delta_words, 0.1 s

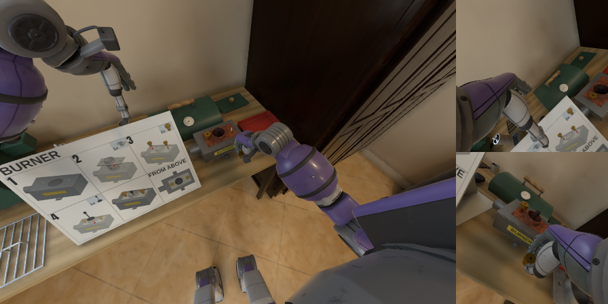R 58 512 339, 0 100 0, -47 0 88, 17, tips 15 31 124, 24 64 125, 5 62 124, -10 43 56. L -248 247 325, 0 100 0, 25 0 -97, 96, tips 15 12 123, 21 -106 124, 4 -106 125, -13 -107 122. Base. Head -14 56. Camera 580, 0 83 56, 100 0 0

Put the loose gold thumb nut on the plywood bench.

R down 30 near 1 close 15t501513496i499491498m500496499r500500500 L right 0 B500500500
